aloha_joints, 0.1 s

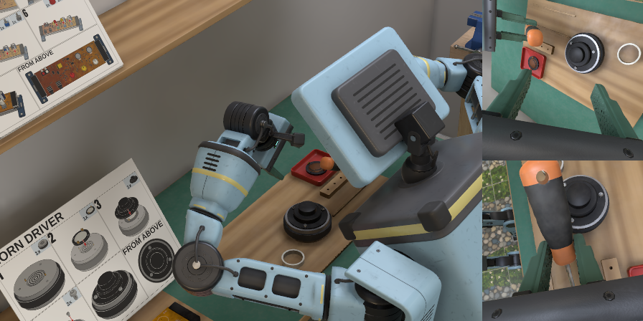R joints 129 58 -79 122 116 -70 -26, 429 -142 164, -1 56 -83, 100 1 0, 26. L joints 129 33 -56 106 -67 89 -97, 440 51 296, 0 -57 -82, -2 82 -57, 70. Torso joints 312. Base. Camera -456 1145 1360, 55 -58 -60, -76 -64 -7
[2.252, 0.578, -0.985, 1.858, -1.166, 1.551, -1.697, 0.64, 2.245, 1.019, -1.381, 2.136, 2.017, -1.228, -0.457, 0.24, 0.312, 0.000, 0.000, 0.000]

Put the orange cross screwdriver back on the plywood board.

[2.249, 0.590, -0.979, 1.858, -1.159, 1.561, -1.706, 0.64, 2.279, 0.995, -1.423, 2.159, 1.939, -1.340, -0.397, 0.00, 0.312, 0.000, 0.000, 0.000]
